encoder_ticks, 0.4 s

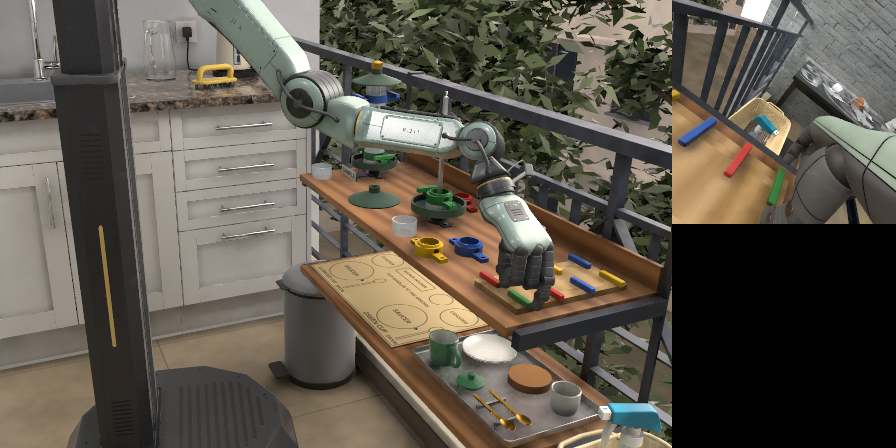R joints 39 40 49 -25 -61 46, 613 -512 36, 0 0 -100, 21 -98 0, 44, tips 20 13 148, 19 100 150, 8 52 90, -13 48 80. Torso joints 665. Base. Camera 78 -1511 570, 19 91 -36, 98 -20 1
2493,2497,2610,1759,1356,2566,44,20,13,148,19,100,150,8,52,90,-13,48,80,665,0,0,2048

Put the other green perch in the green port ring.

2494,2497,2602,1757,1364,2570,44,20,12,148,19,100,150,8,52,90,-14,48,80,665,0,0,2048
